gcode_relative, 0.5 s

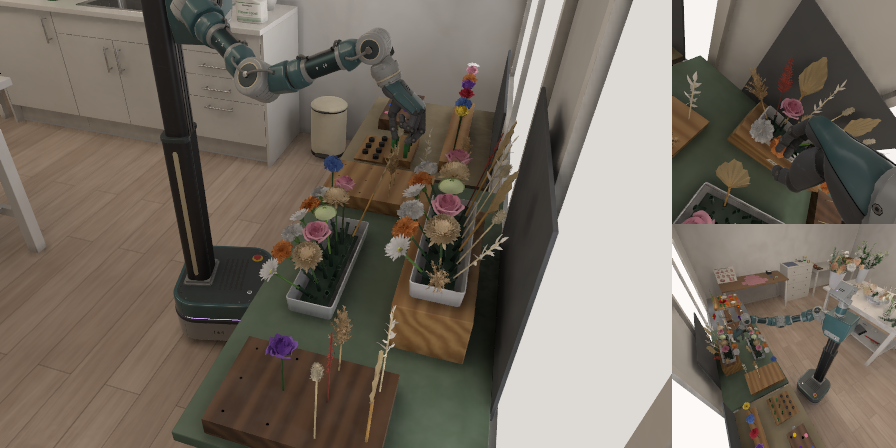R 635 -531 344, -12 -8 -99, 96 -25 -10, 17, tips 15 31 124, 24 64 125, 6 63 125, -10 40 66, -22 39 60. Base. Camera 494 -1661 893, -1 81 -59, 100 3 3

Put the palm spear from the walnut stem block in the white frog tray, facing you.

G91 G1 X-8.8 Y-10.4 Z0.4 A1.3 B-1.1 C-0.2 S17.3
